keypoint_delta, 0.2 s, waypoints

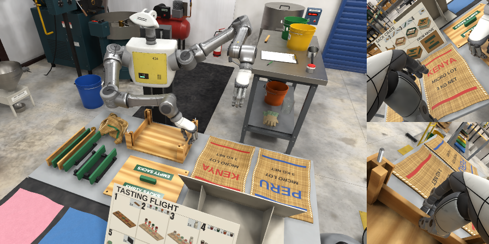R 50 857 991, 2 100 1, 96 -1 -28, 5, tips 17 40 134, 25 62 135, 7 61 135, -11 61 131. L 291 645 1078, -1 100 0, 27 0 96, 104, tips 9 10 133, 25 -112 135, 6 -113 135, -11 -113 131. Base. Camera 918, 1 60 80, 100 -2 0

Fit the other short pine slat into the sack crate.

R500504500505499498495500501t494518493i498490496m500496499r500498499 L500500500500501500500501500 B500500500
